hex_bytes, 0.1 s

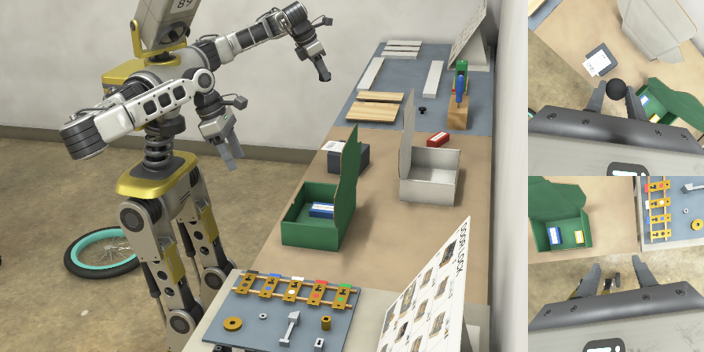R -110 657 1380, 33 94 -7, -22 0 -98, 55. L 144 619 1867, 39 91 10, 24 0 -97, 34. Base. Camera 989, -3 46 89, 100 6 0

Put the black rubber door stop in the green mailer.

8008008008008008007F18008008007F97FC7FDB6B7CB80484B
